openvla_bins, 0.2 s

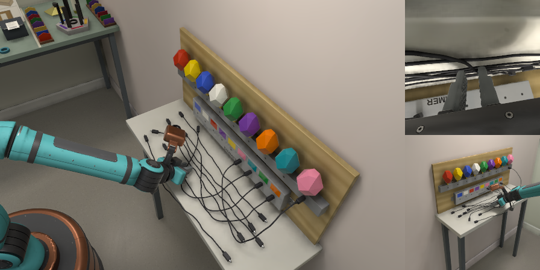R -59 119 1155, 49 -2 87, -78 -45 43, 18. Camera 1761, 0 -69 -72

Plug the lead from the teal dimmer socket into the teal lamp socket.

126 120 120 128 127 127 42
